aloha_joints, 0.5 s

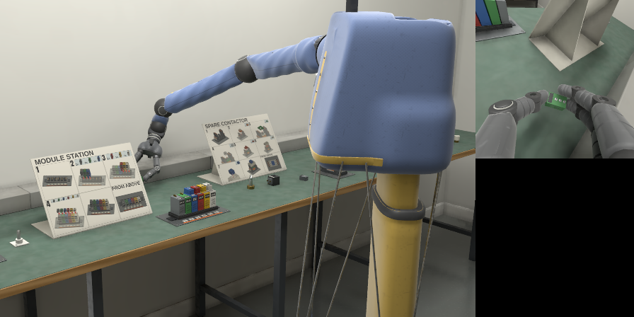R joints 72 56 -100 55 -45 50 96, 859 -549 80, 18 72 -67, 97 -3 23, 22, tips 0 -22 176, 15 15 175, -15 29 178. Torso joints 889. Base. Camera 332 2079 853, 4 -97 -25, -100 -4 1
[1.251, 0.976, -1.742, 0.962, -0.789, 0.876, 1.682, 0.14, 0.000, -0.022, 0.176, 0.015, 0.015, 0.175, -0.015, 0.029, 0.178, 0.889, 0.000, 0.000, 0.000]

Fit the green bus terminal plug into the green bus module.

[1.261, 0.982, -1.742, 0.977, -0.798, 0.865, 1.684, 0.07, 0.000, -0.016, 0.174, 0.015, 0.018, 0.175, -0.015, 0.016, 0.175, 0.889, 0.000, 0.000, 0.000]
